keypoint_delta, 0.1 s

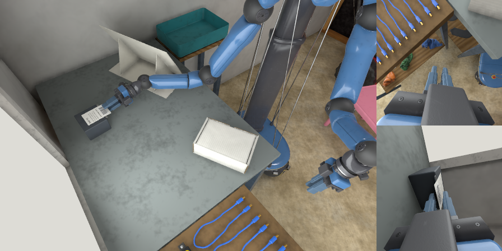R -389 792 676, -76 14 -63, -11 -99 -9, 20. L 441 769 281, -39 91 -12, 21 21 95, 14. Base. Camera 1720, 0 81 59, 100 0 0

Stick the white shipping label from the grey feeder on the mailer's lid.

R500500500497481498502521501 B500500500
